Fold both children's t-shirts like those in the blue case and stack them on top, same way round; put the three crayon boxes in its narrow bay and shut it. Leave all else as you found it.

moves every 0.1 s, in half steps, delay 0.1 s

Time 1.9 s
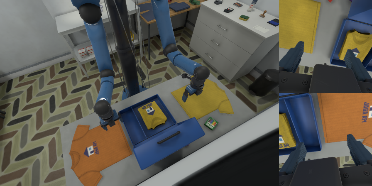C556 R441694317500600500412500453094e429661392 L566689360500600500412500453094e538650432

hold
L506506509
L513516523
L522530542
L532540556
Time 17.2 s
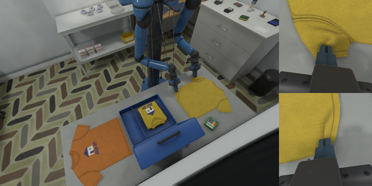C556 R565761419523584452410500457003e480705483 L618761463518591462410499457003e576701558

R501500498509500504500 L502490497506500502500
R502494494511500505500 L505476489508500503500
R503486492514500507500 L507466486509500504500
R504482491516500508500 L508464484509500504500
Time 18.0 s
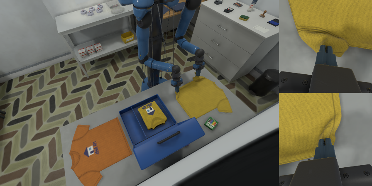C556 R566757416515594468410500457003e489707479 L621750457514595472410500456003e581705547

R506486485517500507500 L514472468509500504500
R508488484515500506500 L515476467509500504500
R508490484514500507500 L516480465509500504500
R507490483516500508500 L517482464509500504500
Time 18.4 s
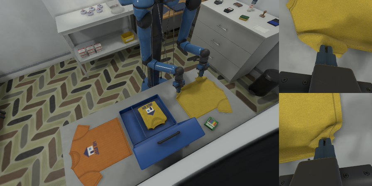C556 R568753412509598481410500456003e500707472 L625744449510597479410500456003e588707531

R507492483516500508500 L517484464509500504500
R507494483514500507500 L519488462509500504500
R507496483514500507500 L519492462509500504500
R508498481514500507500 L519496462509500504500
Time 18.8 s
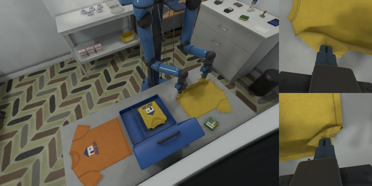C556 R569752409504600492410500456003e506706466 L629741441507599486410500456003e593707521

R508498481514500507500 L517500461508500503500
R507500483516500508500 L517504461508500503500
R507502483516500508500 L519506462508500506500
R508504484514500507500 L517510464508500506500
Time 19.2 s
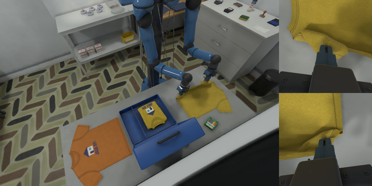C556 R571752405498600504410500456003e513704458 L633742433504600493410500456003e598705509

R508504484514500507500 L516514465508500503500
R506506485515500506500 L517518468508500503500
R505506486514500505500 L515518471508500503500
R503504492508500506500 L510510482
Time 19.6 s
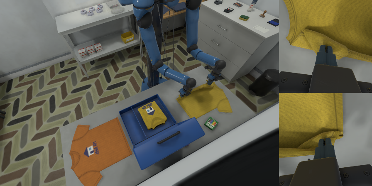C556 R573754402493599515410500456003e520700450 L637745425500600499410500456003e603701498

L502502494502500501500
R499498502500500500500
hold
hold
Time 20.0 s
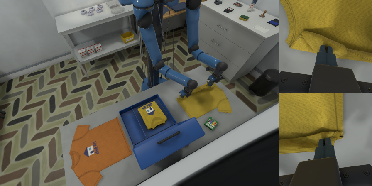C556 R573754401491598518410500456003e522699448 L637746424500600501410500456003e605700495

hold
hold
hold
hold
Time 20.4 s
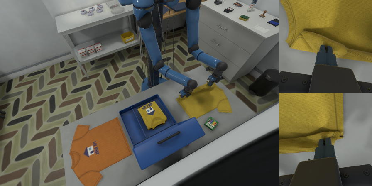C556 R573754401491598518410500456003e522699448 L637746424500600501410500456003e605700495

hold
R500502500503500502500 L501504498502500501500
R499504497508500503500 L503512495505500503500
R499506494513500506500 L507518490509500504500
R500508493516500508500 L506522487511500505500
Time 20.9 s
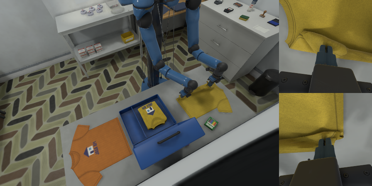C556 R573754401490597520410500456003e523698446 L638747423499600503410500456003e605699493

R500508493519500508500 L506524487511500505500
R500508493519500508500 L506524487511500505500
R500508493518500510500 L506524487511500505500
R500506493516500508500 L506522487511500505500
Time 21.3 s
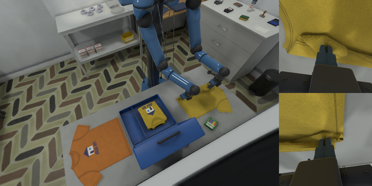C556 R573756399484593533410500456003e529693438 L639753420494599512410500456003e609695486

R501504496513500506500 L504518491509500504500
R499504497509500504500 L504512493505500503500
R498502499506500502500 L502506497
hold
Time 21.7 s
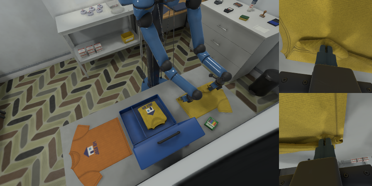C556 R573758398479588543410500456003e534686431 L640757418491598518410500456003e612690479

hold
hold
hold
hold
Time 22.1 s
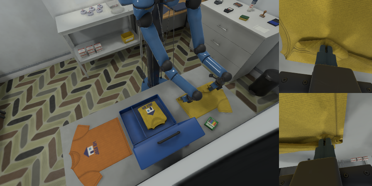C556 R573757398479587544410501456003e534685430 L640757418491598518410500456003e612690479

R500500500500500500513 L500500500500500500513
hold
hold
L500498500
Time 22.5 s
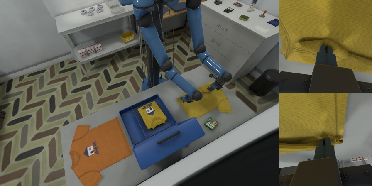C556 R573758398479587544410501456009e534685430 L640757418491598518410500456003e612690479

hold
hold
hold
hold
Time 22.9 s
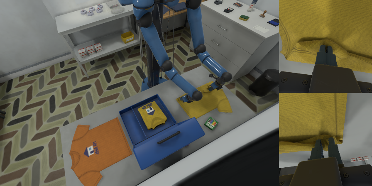C556 R573758398479587544410500456016e534685430 L640757418491598518410500456013e612690479

hold
hold
R500500500500500500506 L500500500500500500506
hold
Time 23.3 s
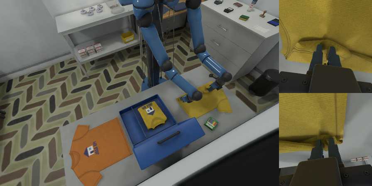C556 R573758398479587544410500456016e534685430 L640757418491598518410500456022e612690479

hold
hold
L499498502
hold
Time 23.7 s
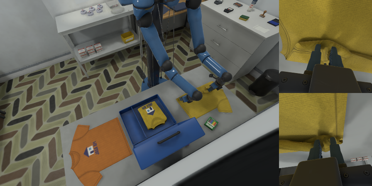C556 R573758398479587544410500456022e534685430 L641757418491598518410500456022e612690479

R502498497500500500506 L502500497500500500506
R504498491 L505500489
R508498481 L508498481
R514498473 L512498475
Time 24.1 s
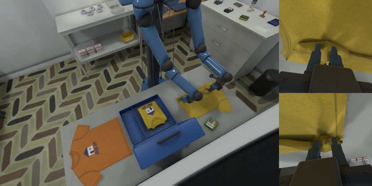C556 R573757397479587544410500456028e535684429 L641757416491598518410500456027e613689478

R515494471496500499500 L514494473498500499500
R510494478491500496500 L509492480493500496500
R508492484486500493500 L507490483487500494500
R508486481480500491500 L509484480480500491500
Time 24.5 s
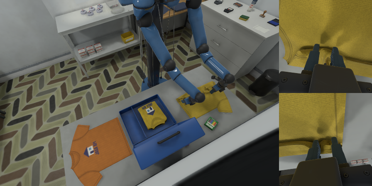C556 R576757391481590540410500456028e538679425 L644756411493599515410500456028e615685474

R510484478476500489500 L511482476476500489500
R511486476475500488500 L511482476476500489500
R514486473473500489500 L512484475478500490500
R514484473473500489500 L514484473478500490500
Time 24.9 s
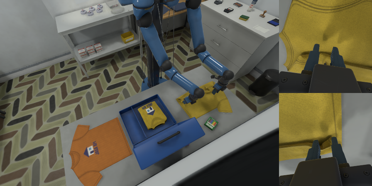C556 R579753386489597523410500456028e534686431 L646752406501600498410500456028e612690479

R512484475475500488500 L514482473476500489500
R512484475475500488500 L512482475476500489500
R512484475475500488500 L512480475476500489500
R512484475475500488500 L511482476477500487500
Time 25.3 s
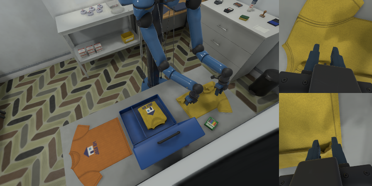C556 R582750380498600503410500456028e530691437 L649748400509598481410500456028e610693483

R511484476478500490500 L510484478481500489500
R508488481483500493500 L508488481486500493500
R506492487489500495500 L506490487489500495500
L502496497
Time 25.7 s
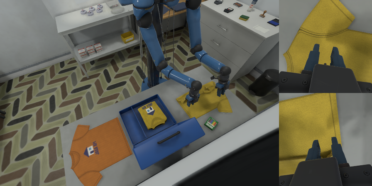C556 R584747375505599488410500456028e527694441 L651745395516593468410501456028e609695486

hold
hold
hold
L492502516502500501500
L482506534505500503504
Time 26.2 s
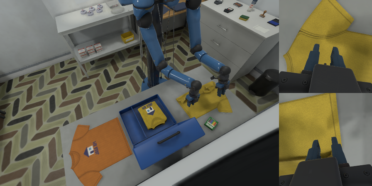C556 R584747375506599487410500456028e527694441 L652745395517593467410500456028e608696487

L472508551507500504500
L462510566509500504507
L459512571511498505500
L461512572511498505503
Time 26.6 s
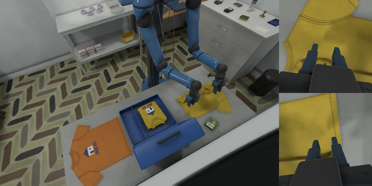C556 R584747375506599488410500456028e527694441 L646747406514595471410500456035e604700495

L461512572511500505500
L463512569511500505500
L469510556508500506500
L477506540505500503500
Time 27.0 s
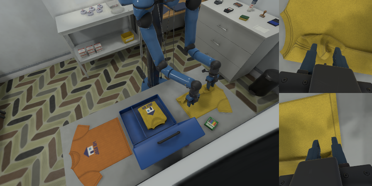C556 R584747375506599488410500456028e527694441 L637749421511597479411500455038e599704506

L488504521
hold
hold
hold
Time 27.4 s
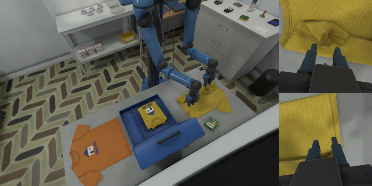C556 R584747375506599487410500456028e527694441 L634750427509598481411500455038e597705511

L499508502
L498518503497500498500
L496530507495502497500
L496536507492502497497
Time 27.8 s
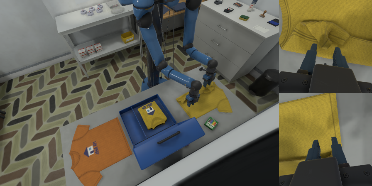C556 R584747375506599488410500456028e527694441 L634753427510598480411500455038e596705512

L497532505492500497500
L497524505
L498510503498500499500
L499502502
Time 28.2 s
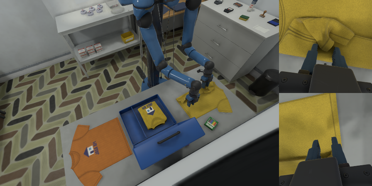C556 R584747375506599488410500456028e527694441 L633759428512596476410500456035e595706516

hold
L500500500500500500490
hold
hold
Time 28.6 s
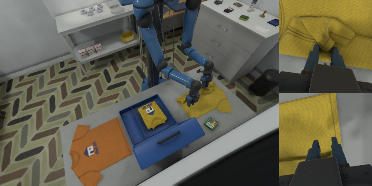C556 R584747375506599488410500456028e527694441 L633760428512596476410500456025e594706516

hold
L500500500500500500490
hold
hold
